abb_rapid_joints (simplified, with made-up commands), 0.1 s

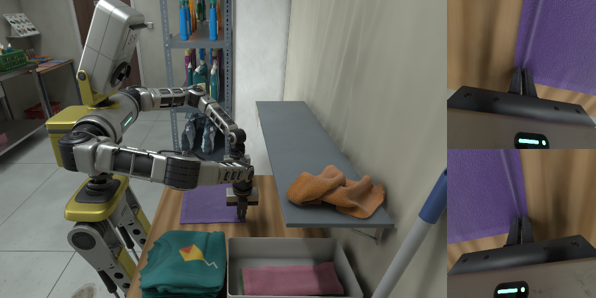R joints 87 17 -115 74 -80 58 -39, 499 -58 847, 0 14 -99, 100 5 1, 5. L joints 85 36 -111 85 -88 61 -38, 486 168 847, 1 -11 -99, -100 -6 0, 5. Torso joints 443. Base. Camera 462 -931 1559, -3 89 -45, 100 3 -1
T_ROB_R: MoveAbsJ [87.5,17.2,-115.0,74.2,-79.6,58.0,-39.2], v10, fine, tool0;
T_ROB_R: g_MoveTo 4.9;
T_ROB_L: MoveAbsJ [85.5,35.7,-110.8,85.0,-87.6,61.4,-38.2], v10, fine, tool0;
T_ROB_L: g_MoveTo 5.1;
Set_torso [443.3];
Set_base [0.0,0.0,0.0];

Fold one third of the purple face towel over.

T_ROB_R: MoveAbsJ [87.7,17.4,-115.4,74.9,-80.0,57.8,-38.6], v30, fine, tool0;
T_ROB_R: g_MoveTo 6.8;
T_ROB_L: MoveAbsJ [85.7,36.1,-110.9,85.7,-87.9,61.4,-37.7], v30, fine, tool0;
T_ROB_L: g_MoveTo 6.7;
